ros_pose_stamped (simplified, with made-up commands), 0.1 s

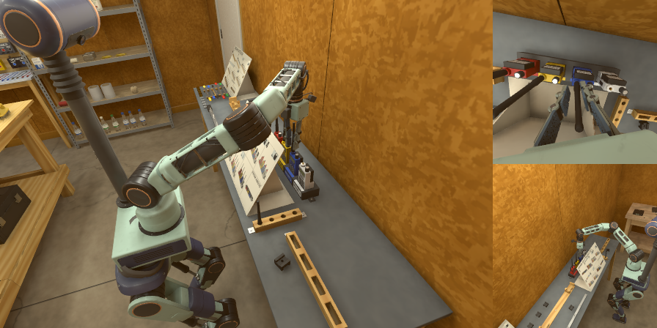R 566 138 1020, -1 0 -100, 40 -92 0, 26. Base. Camera 183 -639 1590, 19 77 -61, 95 -30 -9
pose: {position: {x: 0.5657, y: 0.1378, z: 1.0198}, orientation: {x: -0.979, y: -0.204, z: 0.005, w: 0.001}}
gripper: {position: 0.0261}
base: {forward: 0.0000, left: 0.0000, turn_left: 0.000}

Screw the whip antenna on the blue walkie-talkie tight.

pose: {position: {x: 0.5651, y: 0.1368, z: 1.0197}, orientation: {x: -0.895, y: -0.445, z: 0.005, w: 0.000}}
